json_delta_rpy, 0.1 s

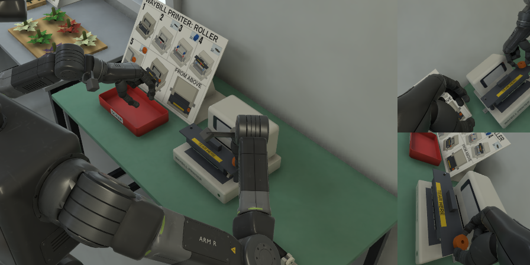R 513 -185 124, -1 -1 -100, 80 60 -1, 10, tips 16 30 124, 15 66 125, 6 43 69, -9 40 61, -21 40 56. L 461 88 242, 25 -24 -94, -83 44 -34, 28, tips 15 -25 124, 23 -68 125, 7 -68 125, -10 -40 66, -21 -39 60. Base. Camera -304 -647 1052, 61 44 -66, 58 -81 -1

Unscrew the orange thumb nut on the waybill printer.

{"right": {"rotation": {"roll": 0.1, "pitch": -0.1, "yaw": 12.2}, "grip": 0.00, "index": {"index_x": 0.2, "index_y": -1.1, "index_z": -0.3}, "middle": {"middle_x": 0.0, "middle_y": 0.0, "middle_z": -1.2}, "ring": {"ring_x": 0.1, "ring_y": -0.2, "ring_z": -2.5}}}
